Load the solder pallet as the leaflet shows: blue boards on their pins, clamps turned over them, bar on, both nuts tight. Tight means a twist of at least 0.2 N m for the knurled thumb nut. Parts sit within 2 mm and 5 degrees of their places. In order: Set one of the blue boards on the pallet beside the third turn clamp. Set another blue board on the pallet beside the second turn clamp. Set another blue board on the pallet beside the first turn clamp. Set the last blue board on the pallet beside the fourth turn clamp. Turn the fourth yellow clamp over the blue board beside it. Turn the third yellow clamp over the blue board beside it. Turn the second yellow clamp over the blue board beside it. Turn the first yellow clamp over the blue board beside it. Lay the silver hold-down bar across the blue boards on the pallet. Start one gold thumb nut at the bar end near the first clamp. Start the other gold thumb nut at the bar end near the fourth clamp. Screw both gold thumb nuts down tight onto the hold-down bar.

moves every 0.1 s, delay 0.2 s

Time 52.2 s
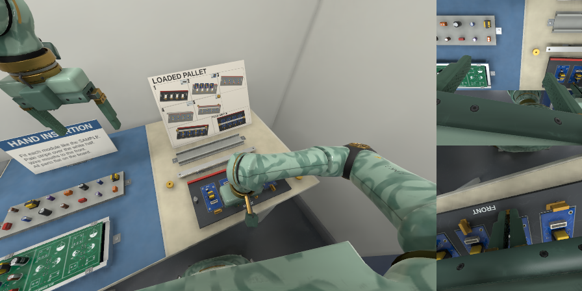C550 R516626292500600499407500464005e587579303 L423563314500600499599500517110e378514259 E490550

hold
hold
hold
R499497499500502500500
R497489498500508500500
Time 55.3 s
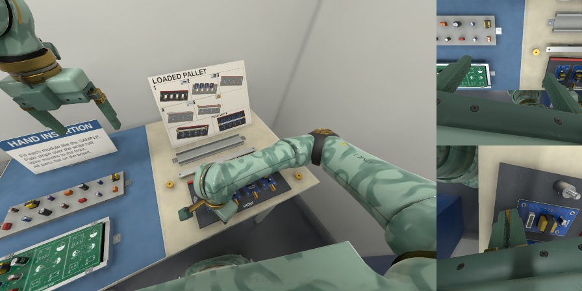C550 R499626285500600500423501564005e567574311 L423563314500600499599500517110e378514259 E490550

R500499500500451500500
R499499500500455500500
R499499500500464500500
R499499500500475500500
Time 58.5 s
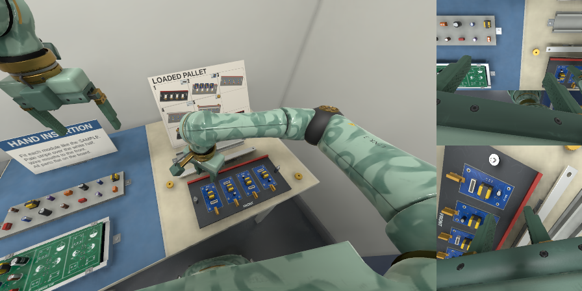C550 R489612312500600499419501559044e561560316 L424563314500600499599500517110e378514259 E490550

R493500520501522501500
R497500510501510500500
R499500502
R500500499500500500500
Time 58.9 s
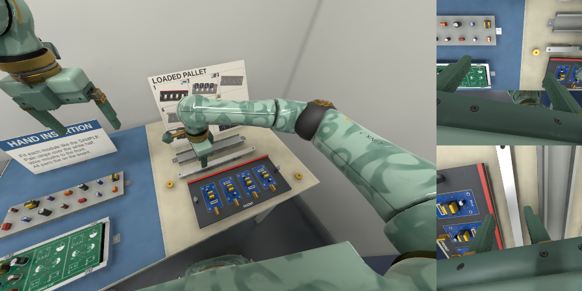C550 R484612326500600500458500591044e556557317 L424563314500600499599500517110e378514259 E490550

hold
R504500501
R513502505
R523506509
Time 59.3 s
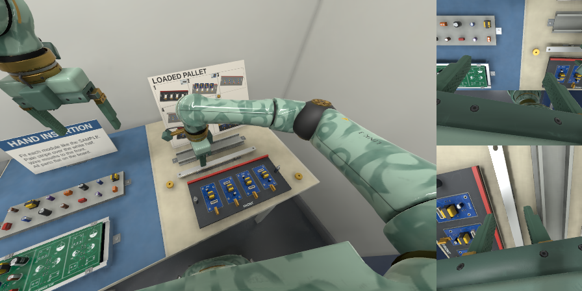C550 R484612327500600500460500592044e556557317 L424563314500600499599500517110e378514259 E490550

R532509513
R534515514
R526526511
R515531506
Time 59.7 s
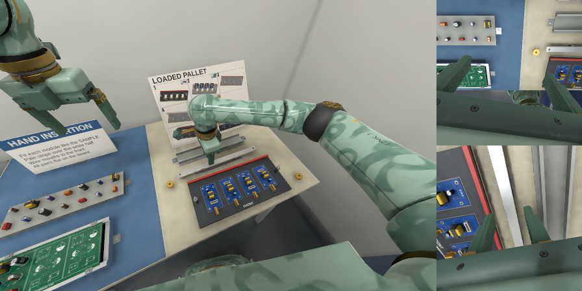C550 R493615331500600500460500592044e564558317 L423563314500600499599500517110e378514259 E490550

R506526502
R502518500
hold
hold
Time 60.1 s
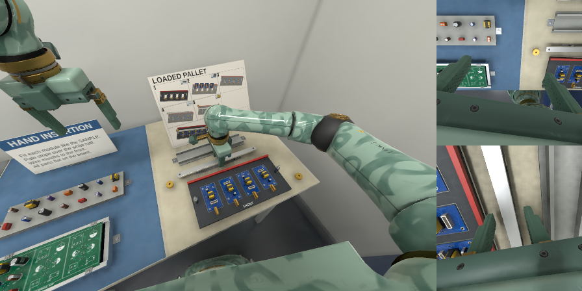C550 R500625334500600499460501592044e570565314 L423563314500600499599500517110e378514259 E490550

hold
hold
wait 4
R500499499500501500460
R500499499500501500460
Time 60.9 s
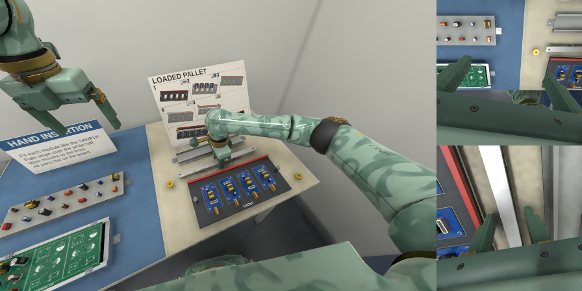C550 R500628334500600500460500592044e570566313 L424563314500600499599500517110e378514259 E490550

R500500499500500500462
hold
R501495499
R500482499
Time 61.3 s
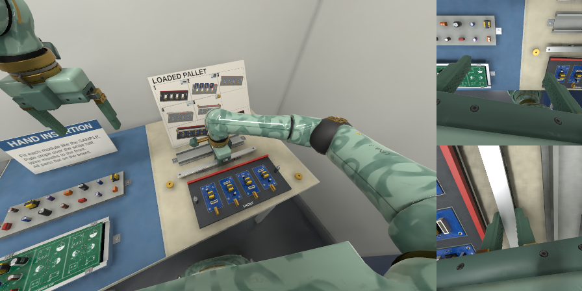C550 R500628334500600500461500592019e570566314 L424563314500600499599500517110e378514259 E490550

R502469497
R508462488
R516466477500501500500
R525481465500502500500
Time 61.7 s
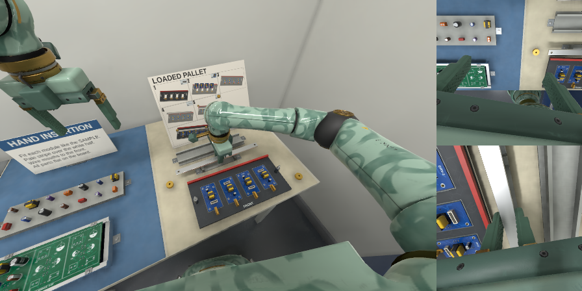C550 R500621333500600500461500592019e571562315 L424563314500600499599500517110e378514259 E490550

R530494458
R531500455499502500500e532501489
R527503460
R519509473
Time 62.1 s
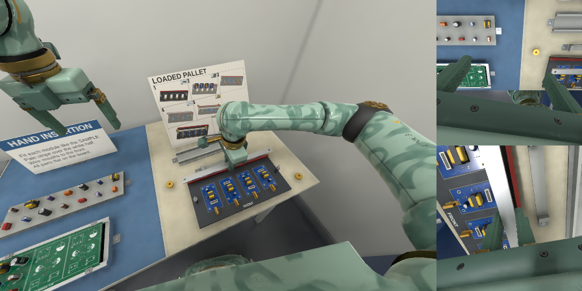C550 R511612318499600501463499593019e583556314 L423563314500600499599500517110e378514259 E490550

R510512485
R504508493
R501502498
hold
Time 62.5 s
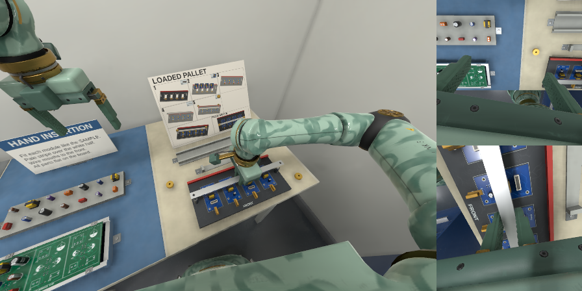C550 R518616308499600500464500593019e591559310 L423563314500600499599500517110e378514259 E490550

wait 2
R501501500
R502503500
R501504500
R500504500
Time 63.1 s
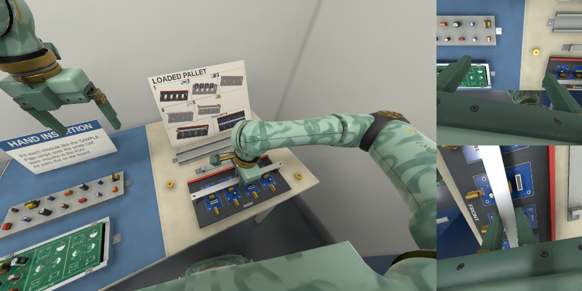C550 R518617308499600500464500593019e591559310 L423563314500600499599500517110e378514259 E490550

R500504499
R501505499
R500505500
R500505500
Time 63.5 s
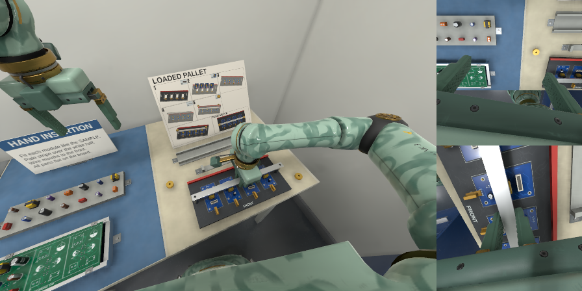C550 R519619308499600500464500593019e592561309 L424563314500600499599500517110e378514259 E490550

R500505499
R500504499
R500502500
hold
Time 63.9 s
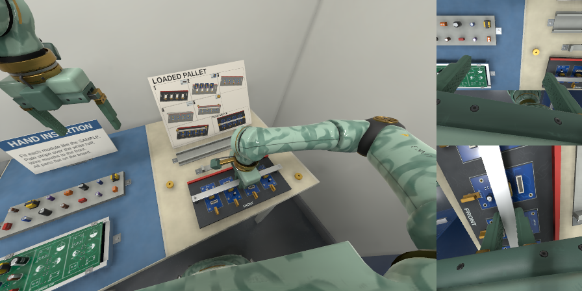C550 R519622308499600500464500593019e591562308 L423563314500600499599500517110e378514259 E490550

hold
R500500500500500500522 L500500500500500500460
L500500500500500500460
L500499499500500500460
L500499499500500500471
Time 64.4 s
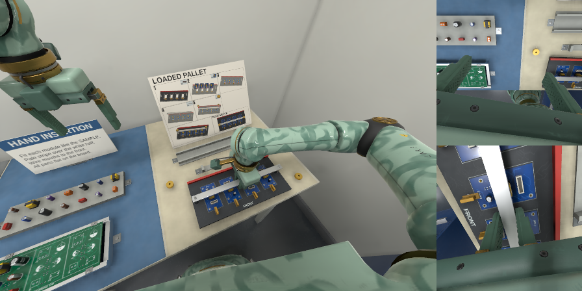C550 R519622308500600500464500593020e591563308 L423563314500600499599500517109e378514259 E490550

R501500499
hold
R501495499 L503503499
R501484500 L508511499500499500500
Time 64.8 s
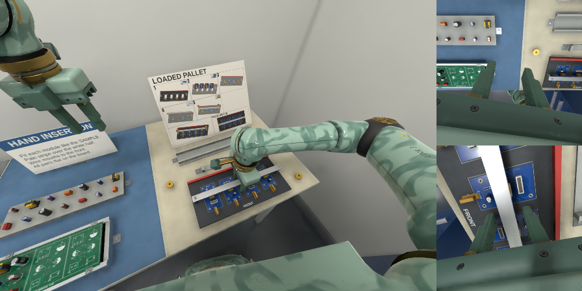C550 R519622308500600500464500593041e591563308 L423563314500600499599500517041e378514259 E490550

R508476501500496500500 L514520498501497500500
R523475503500487500500 L519529497501496500500
R537480506500479500500 L524534497500496500500
R547489508500474499500 L526537497500496500500
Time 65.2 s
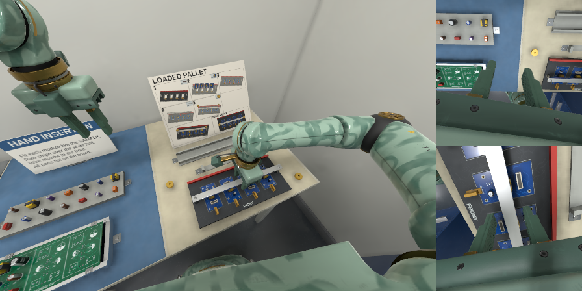C550 R520617308500600500462500592041e593559309 L427568314500600499598500519041e378515261 E490550

R551497508500472499500 L526538496500496500500
R551500508500471499500 L526538496501496500500
R551500508500471499500 L526538496501496500500
R551500508500471499500 L526538496501496499500
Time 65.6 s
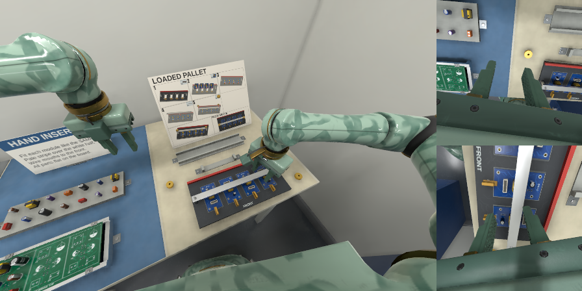C550 R538611311499600500432500573041e610555299 L437583312499600499597501525041e381521268 E490550

R551500509500471500500 L525539497500496499500
R551500509500471500500 L523540497500496500500
R548505508500473499500 L519540497501496500500
R540516506500477499500 L513540498
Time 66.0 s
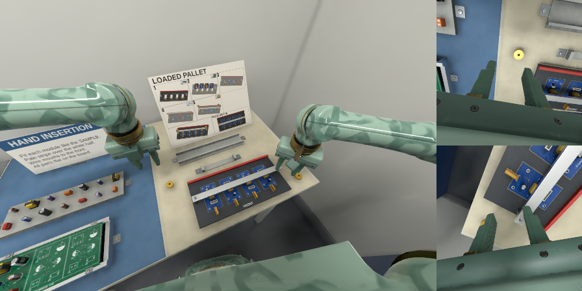C550 R557612315500600500410500543041e625551283 L447598311500600500595501530041e387528276 E490550

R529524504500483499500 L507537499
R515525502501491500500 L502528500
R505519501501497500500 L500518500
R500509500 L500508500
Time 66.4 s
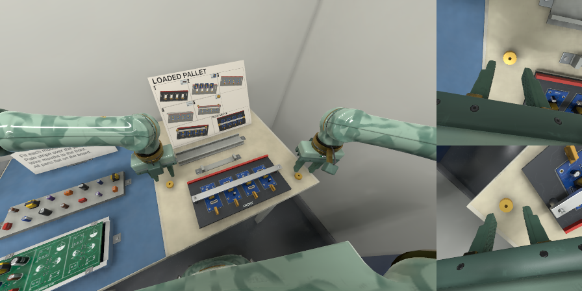C550 R577618318500600499400500506041e631548272 L454617310499600500594501534041e392538282 E490550

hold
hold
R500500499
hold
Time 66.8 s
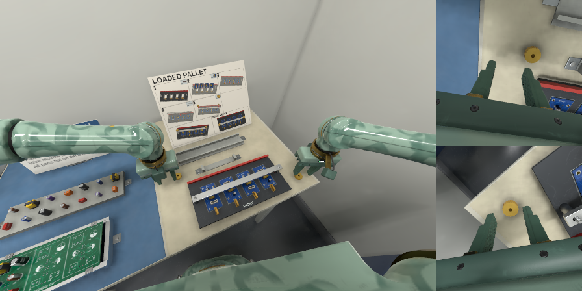C550 R578623318500600500400500503041e631549272 L454622310500600500594500534041e393541282 E490550

hold
R500503500 L504500505
R499508500 L509501512
R499513500 L513502517
R499515501 L514503518
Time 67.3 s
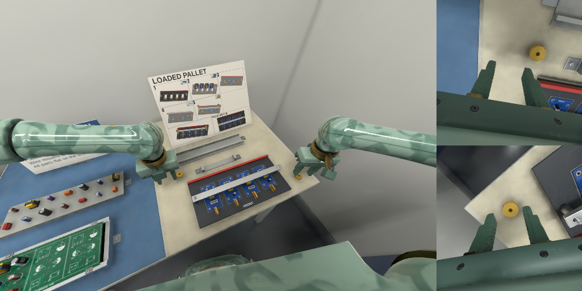C550 R578623318500600500400500504041e631549272 L455622311500600500594500534041e394541283 E490550

R499513500 L513502516
R499509500 L510501513
R500505500 L506500508
hold
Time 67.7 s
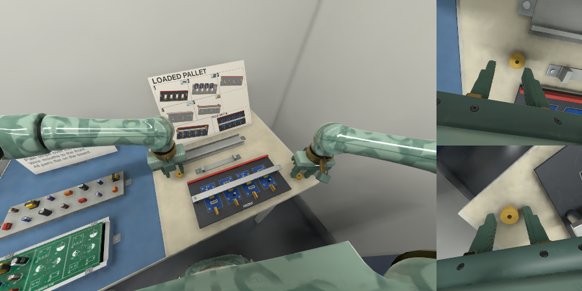C550 R578629318500600500400500503041e630552273 L460623318499600500594501534041e401543287 E490550

hold
hold
hold
L500509499
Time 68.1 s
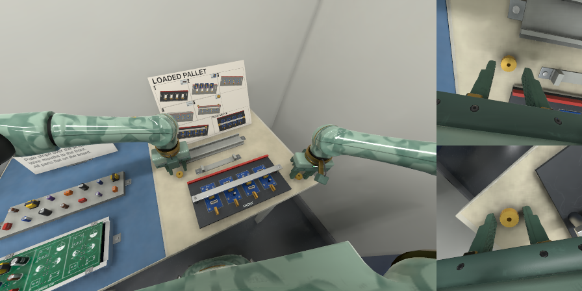C550 R578631319500600500400500503041e630552273 L462623320500600500594500534041e403543288 E490550

L500518499
L500520499
L500516499
L500509499
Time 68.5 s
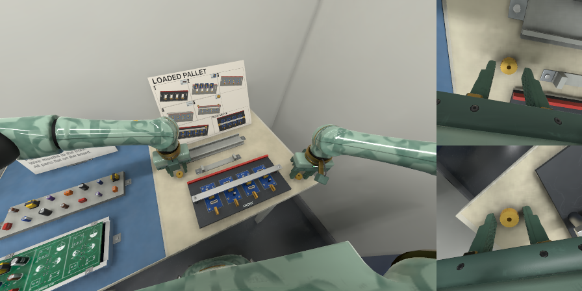C550 R578631319500600500400500503041e630552273 L462627320500600500594500534041e403546288 E490550

L500503499
hold
hold
R500500500500500500460 L500499500500499499460
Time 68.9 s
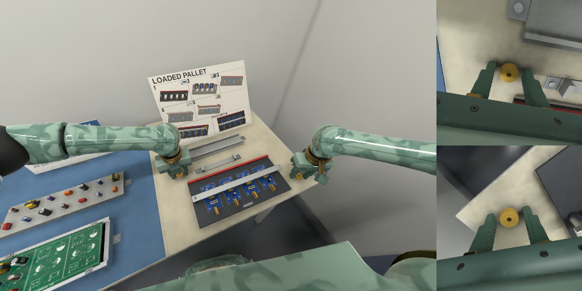C550 R578631319500600500400500503041e630552273 L462631320500600500594500534041e404549288 E490550

hold
L500500500500500500500
R500499499
R500497499 L500498499
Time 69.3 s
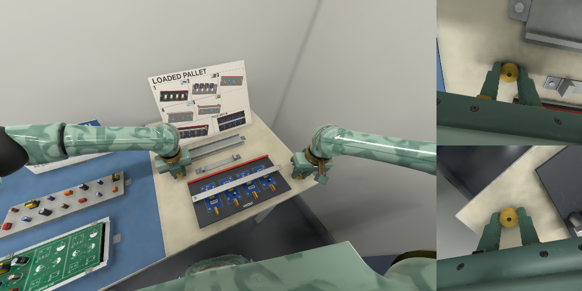C550 R578631319500600500400500504026e630552273 L462631320500600500594500535026e403549288 E490550

R500488499 L500488499
R499476500 L500476499
R498464500500497500500 L500464499
R495458500500491500500 L503458495500499500500
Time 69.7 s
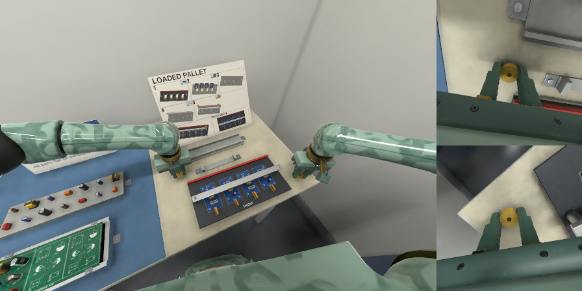C550 R578627318500600500400500504026e630551273 L462628320500600500594500535026e403548288 E490550

R485465502499477500500 L511463484500498500500
R476478504499463499500 L520475471499497500500
R471491506500456499500 L526487464499496500500
R470497506500455500500 L528494461499495500500
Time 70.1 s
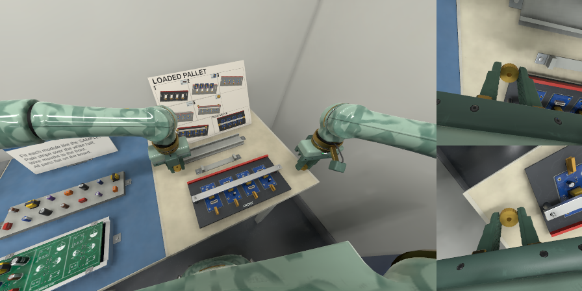C550 R573613319500600500402500480026e630548273 L465613316500600501593499537026e401537288 E490550

R471500505500457500500 L528497460500495500500e519495509
R474501504500460500500 L525499463500495500500
R480504503500470500500 L519503473
R487506502500481501500 L512507484499498500500
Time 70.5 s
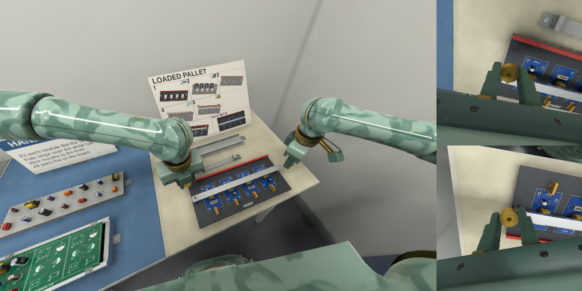C550 R562611321500600500429500430026e624553283 L475610301500600501591500542026e408532291 E490550

R494505501500491501500 L505506492
hold
L500499499
hold
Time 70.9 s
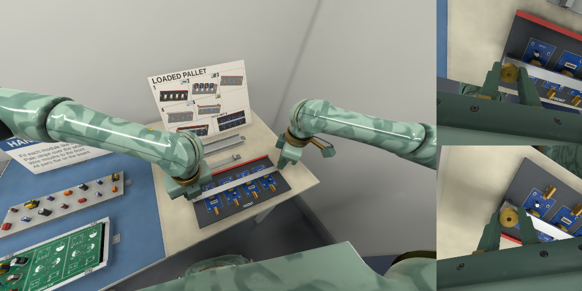C550 R556613323500600500455500411026e620557287 L481612293500600500589500546026e413532293 E490550

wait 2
R500500499 L500501499
R500502500 L501502499
L501504499
R500501500 L500504499
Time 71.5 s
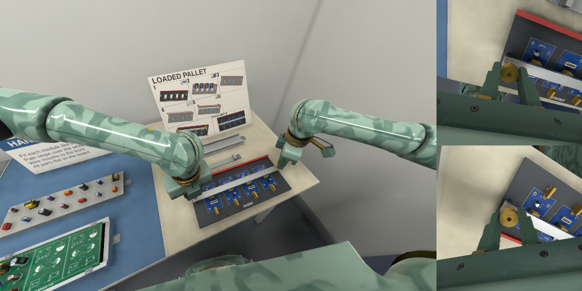C550 R556613323500600500455500411026e620557287 L481612293500600500589500546026e413533293 E490550

L500504499
R500501499 L500503499
R500503500 L500503500
R500503500 L500503500
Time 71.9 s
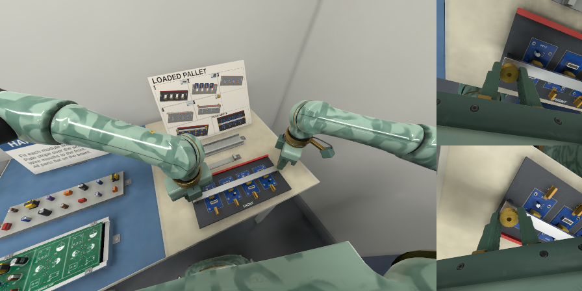C550 R556614323500600500455500411026e620557287 L481614293500600500589500546026e414534293 E490550

R500503500 L500503499
R500503499 L500503499
L500502499
R500501499
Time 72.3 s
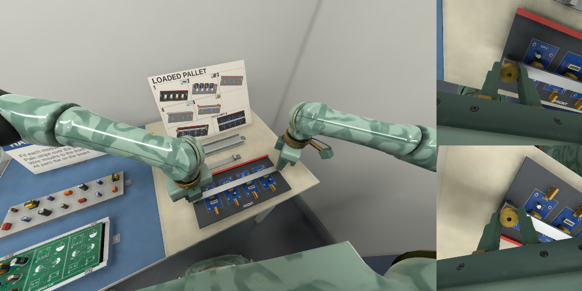C550 R556616323499600500455499411026e620558287 L481615293500600500589500546026e414535294 E490550

L500501499
hold
hold
hold
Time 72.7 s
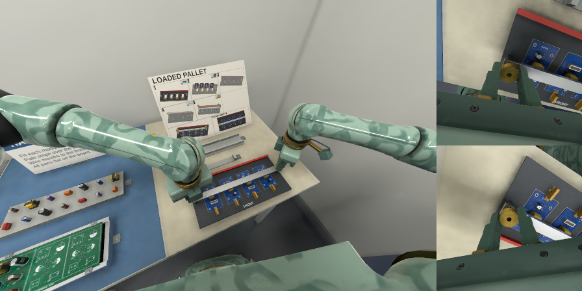C550 R556616323500600500455500411026e620558287 L481616293500600500589500546026e414535294 E490550

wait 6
L500499498
hold
hold
R501500499500524500500 L500500498500525500500
R501501500500549500500 L500501498500550500500
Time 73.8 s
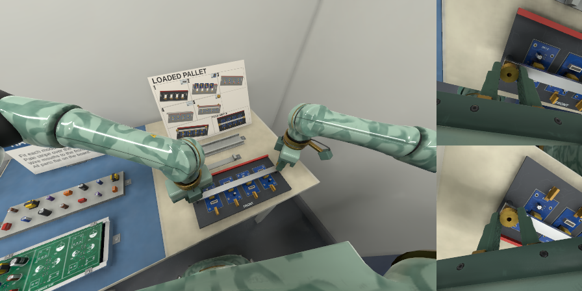C550 R556616323499600500455500411026e620558287 L481616293500600500589500546026e414535293 E490550

R500501500500560500500 L500501498499560500500
R500500500500560500500 L500501499499560500500e494517497
R500500500500560500500 L500501499499561501500
R500500500500560500500 L500500499500561501500
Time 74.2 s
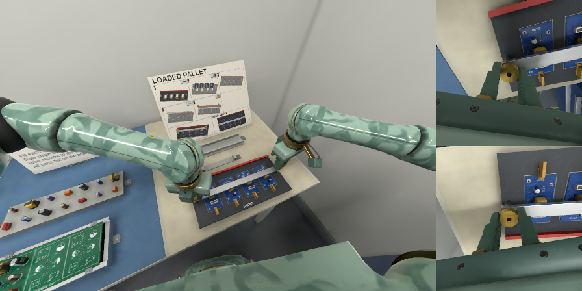C550 R556617323500600500414499449026e620557287 L481616293500600501600500490026e413539293 E490550

R500500500500560500500 L500500499500561500500
R500500500500560500500 L500499499500561500500e497514497
R500500500500560500500 L500499499500560501500
R500500500500560500500 L500499499500560501500
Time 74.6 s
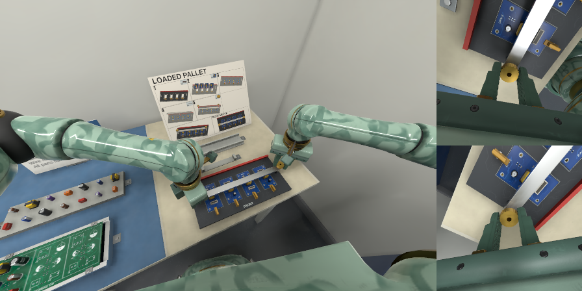C550 R556617323500600500411500545026e620556288 L481617293501600500545500411026e411545292 E490550

R500500500501561500500 L500499499500561500500e498514497
R500500500501560500500 L500499499499561500500
R500500500500560501500 L501499499500560501500
R500500500501560501500e500493501 L501499499500560501500e500513497
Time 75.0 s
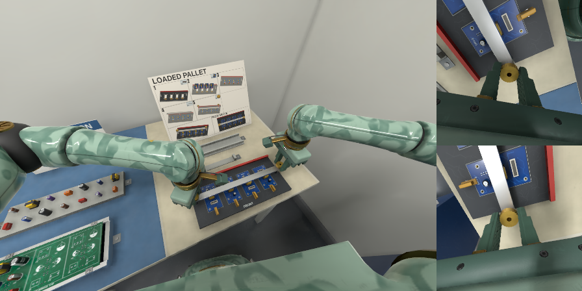C550 R557617323500600500479500598026e620554288 L481617293500600500459500409026e410551291 E490550

R500500500501561500500 L501499499500560500500
R500500500501561500500 L501499499499561500500
R500500500501560500500 L501499499499561500500
R500500500501560500500 L501499499500560500500e501515496
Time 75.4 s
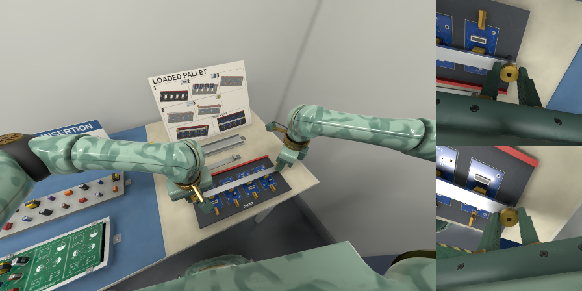C550 R557617323500600500563500578026e620552289 L481617293500600500403500474026e410556290 E490550

R500500500501560500500 L501499499500560500500
R500500500501560500500 L501499499500560500500
R500500500501560500500 L502499498500560500500e502515496
R500500500501561500500 L502499498500561500500
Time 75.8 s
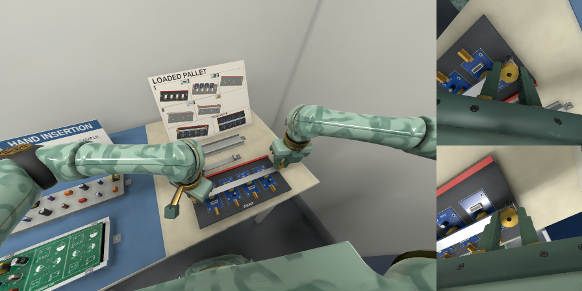C550 R557617323500600500600500501026e620551289 L481617293500600500419500559026e410562288 E490550

R500500500501561500500 L501499498500561500500
R500500500501556500500 L501499498500556500500
R500500500501535500500 L501499498500535500500e502510496
R500500500501513500500 L501499498500513500500
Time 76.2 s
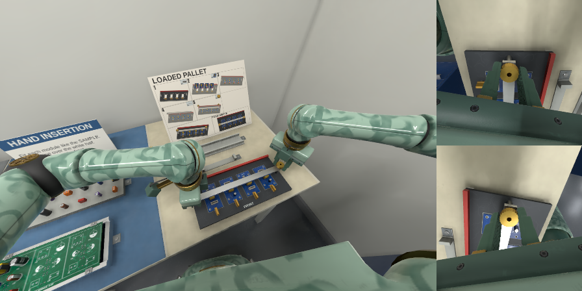C550 R557617322500600500564499423026e620550290 L481617293500600501494499600026e410567286 E490550

hold
hold
L500499499500500500500
hold
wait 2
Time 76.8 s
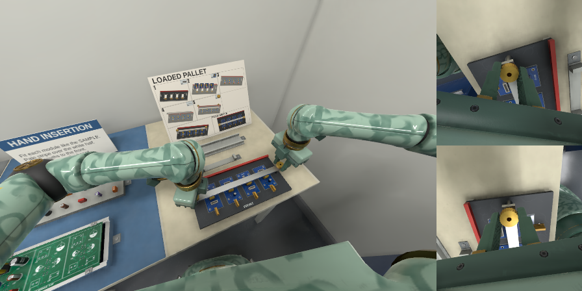C550 R556617323500600500546499411026e620549290 L481617293500600501516499599026e410570285 E490550

L500499499500500500500
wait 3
R500500500501500500510 L500499499500500500511
hold
hold
L500500500
hold
